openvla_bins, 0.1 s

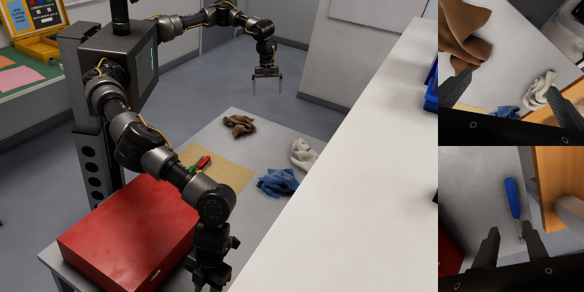R -36 386 879, -9 87 49, 82 35 -46, 34. L 232 -260 1613, 7 93 35, 99 -1 -16, 110. Base. Camera 941, 7 -80 -60

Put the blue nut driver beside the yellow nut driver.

128 129 128 128 128 128 80 128 128 128 128 128 128 255 128 128 128
